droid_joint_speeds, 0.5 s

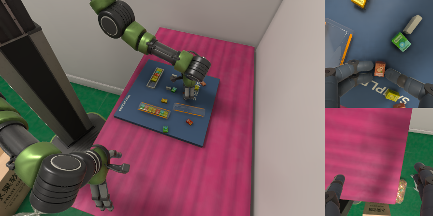R joints -5 31 69 39 -109 66, 647 -95 148, 15 7 -99, 58 -81 3, 126, tips 0 -75 146, 12 74 147, -12 74 147. L joints 14 30 51 -34 -103 -58, 568 402 29, 0 0 -100, -73 68 0, 19, tips 0 19 129, 12 -18 131, -12 -18 131. Torso joints 837. Base. Camera 833 -123 716, -35 46 -82, 76 65 4

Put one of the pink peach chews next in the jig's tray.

[0.00, 0.00, 0.00, 0.00, 0.00, 0.00, 0.00, 0.000, 0.000, 0.000, 0.000, 0.000, 0.000, 0.000, 0.000, 0.000, 0.00, 0.01, -0.03, 0.00, 0.02, 0.01, 0.86, 0.000, -0.005, 0.000, 0.000, 0.003, 0.000, 0.000, 0.003, 0.000, 0.000, 0.000, 0.000, 0.000]
